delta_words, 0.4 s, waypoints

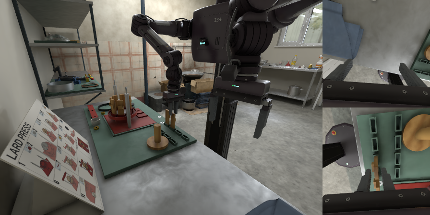R 64 323 755, 0 100 0, -86 0 -52, 24. L 191 186 355, 0 100 0, -66 0 76, 110. Base. Camera 451, 0 36 93, 100 0 0

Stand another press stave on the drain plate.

R down 16 tipaway 0 close 24 L right 0 B500500500
